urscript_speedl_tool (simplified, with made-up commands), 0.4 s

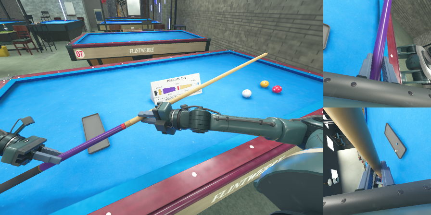R -68 326 389, -86 28 42, 31 95 -1, 19. L -347 409 273, 89 46 -2, 23 -47 -85, 23. Base. Head -24 36. Camera 555, 0 59 81, 100 0 0

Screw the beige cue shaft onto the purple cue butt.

right: speedl(in_tool([0.000, -0.003, 0.001, -0.56, -0.03, 0.50]), a=5)
right: rq_move(255)
left: speedl(in_tool([0.001, 0.001, 0.000, 0.49, 0.01, 0.42]), a=5)
left: rq_move(254)
set_base([0.000, 0.000, 0.000])
set_head([0.00, 0.00])
